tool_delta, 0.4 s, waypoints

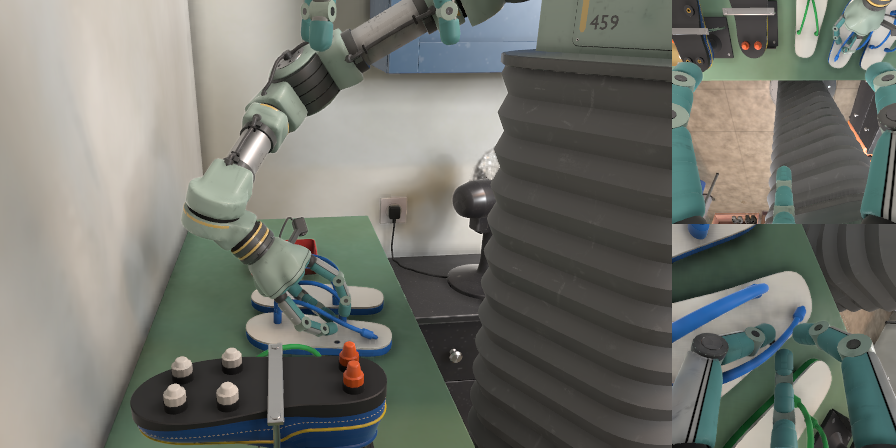R -5 423 723, 67 74 5, 43 -34 -84, 19, tips 0 -17 147, 15 9 146, -15 9 147. L 22 16 530, 0 100 0, -59 0 81, 142, tips 0 82 147, 71 -41 147, -71 -41 147. Base. Camera 1257, 0 36 93, 100 0 0

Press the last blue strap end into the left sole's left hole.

R505503519509499492501t500500500i501501501m500500500 L500500500 B500500500
